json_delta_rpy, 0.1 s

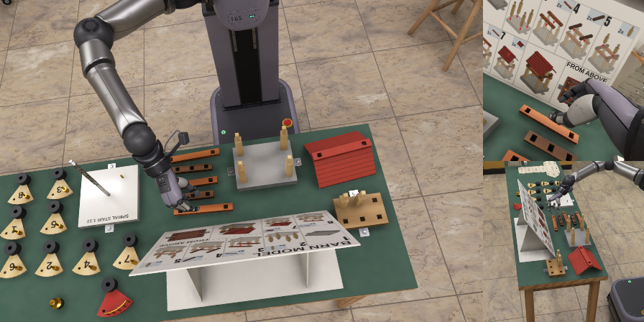R 628 -185 90, 4 49 -87, 100 -7 0, 13, tips 13 21 105, 13 58 105, 5 36 62, -8 34 55. Base. Camera 966 -34 958, -44 -3 -90, 11 99 -9

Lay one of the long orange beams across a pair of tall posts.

{"arm": {"position": {"x": -1.1, "y": 0.2, "z": -14.4}, "grip": 0.14}}
